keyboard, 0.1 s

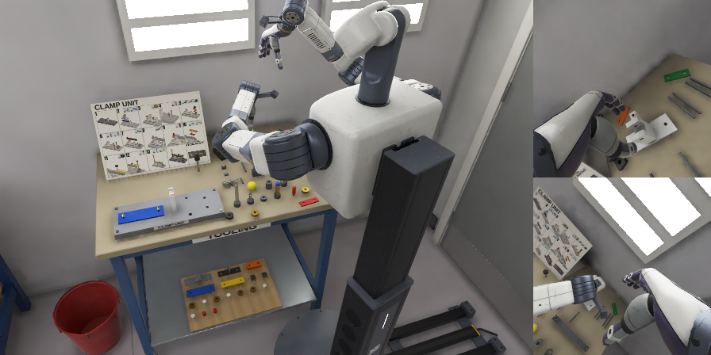R 23 554 1328, 0 100 0, -54 0 84, 96, tips 15 -12 123, 21 106 124, 4 106 125, -13 107 122, -28 104 102. L -59 865 1418, 0 100 0, 18 0 -98, 64, tips 15 -7 125, 24 -86 125, 6 -86 126, -10 -40 66, -22 -39 59. Base. Camera 1015, 1 63 77, 100 -2 0

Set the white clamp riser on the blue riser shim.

L> f6
